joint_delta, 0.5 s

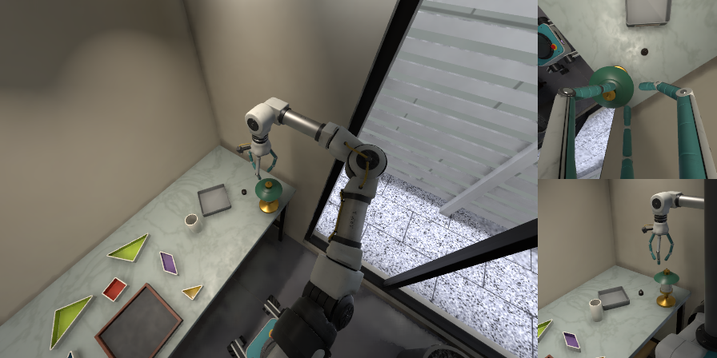R joints -25 122 32 80 -63 90 -116, 547 -443 243, 1 0 -100, 54 -84 0, 51, tips 0 -32 199, 28 16 199, -28 16 199. Torso joints 260. Base. Camera 130 -62 975, 41 -42 -81, -72 -70 0

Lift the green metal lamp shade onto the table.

R572444482583469536599501t500500500i500500500m500500500 B500500500
